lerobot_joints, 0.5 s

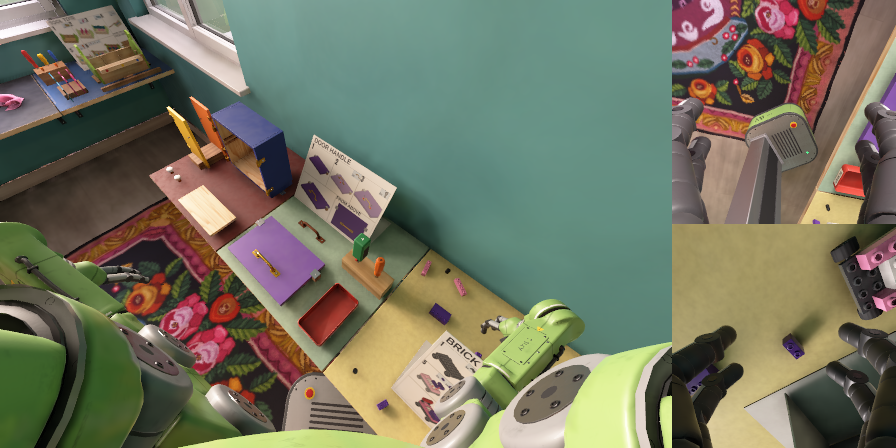R joints 52 -16 33 71 145 108 -105, 291 -466 98, -1 0 -100, -95 -32 1, 83, tips 18 -46 147, 18 53 146, -18 46 147, -18 -45 147. L joints 62 -23 86 47 56 -143 148, 269 551 328, 0 0 -100, 90 -44 0, 126, tips 18 74 147, 18 -74 147, -18 -74 147, -18 74 147. Torso joints 835. Base. Camera 103 6 955, 56 4 -82, 8 -100 0
{"right_j1.pos": 51.6, "right_j2.pos": -15.6, "right_j3.pos": 33.1, "right_j4.pos": 70.7, "right_j5.pos": 145.1, "right_j6.pos": 107.6, "right_j7.pos": -104.8, "right_grip.pos": 66, "right_thumb_x.pos": 18.3, "right_thumb_y.pos": -46.2, "right_thumb_z.pos": 146.6, "right_index_x.pos": 18.4, "right_index_y.pos": 52.6, "right_index_z.pos": 146.5, "right_middle_x.pos": -18.4, "right_middle_y.pos": 45.6, "right_middle_z.pos": 146.5, "right_ring_x.pos": -18.4, "right_ring_y.pos": -45.4, "right_ring_z.pos": 146.8, "left_j1.pos": 62.0, "left_j2.pos": -22.8, "left_j3.pos": 85.9, "left_j4.pos": 47.2, "left_j5.pos": 56.3, "left_j6.pos": -143.1, "left_j7.pos": 148.2, "left_grip.pos": 100, "left_thumb_x.pos": 18.4, "left_thumb_y.pos": 74.0, "left_thumb_z.pos": 146.6, "left_index_x.pos": 18.4, "left_index_y.pos": -74.1, "left_index_z.pos": 146.5, "left_middle_x.pos": -18.4, "left_middle_y.pos": -74.1, "left_middle_z.pos": 146.5, "left_ring_x.pos": -18.4, "left_ring_y.pos": 74.1, "left_ring_z.pos": 146.5, "t1.pos": 835.0, "forward.pos": 0.0, "left.pos": 0.0, "turn_left.pos": 0.0}

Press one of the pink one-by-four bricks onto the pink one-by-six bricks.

{"right_j1.pos": 46.5, "right_j2.pos": -14.5, "right_j3.pos": 32.4, "right_j4.pos": 71.2, "right_j5.pos": 145.1, "right_j6.pos": 108.8, "right_j7.pos": -92.5, "right_grip.pos": 61, "right_thumb_x.pos": 18.3, "right_thumb_y.pos": -45.6, "right_thumb_z.pos": 146.7, "right_index_x.pos": 18.4, "right_index_y.pos": 45.9, "right_index_z.pos": 146.5, "right_middle_x.pos": -18.4, "right_middle_y.pos": 46.4, "right_middle_z.pos": 146.5, "right_ring_x.pos": -18.4, "right_ring_y.pos": -44.9, "right_ring_z.pos": 146.6, "left_j1.pos": 62.0, "left_j2.pos": -22.7, "left_j3.pos": 85.9, "left_j4.pos": 47.2, "left_j5.pos": 56.3, "left_j6.pos": -143.1, "left_j7.pos": 148.2, "left_grip.pos": 100, "left_thumb_x.pos": 18.4, "left_thumb_y.pos": 74.0, "left_thumb_z.pos": 146.6, "left_index_x.pos": 18.4, "left_index_y.pos": -74.1, "left_index_z.pos": 146.5, "left_middle_x.pos": -18.4, "left_middle_y.pos": -74.1, "left_middle_z.pos": 146.5, "left_ring_x.pos": -18.4, "left_ring_y.pos": 74.1, "left_ring_z.pos": 146.5, "t1.pos": 835.0, "forward.pos": -0.1, "left.pos": 0.0, "turn_left.pos": 0.0}
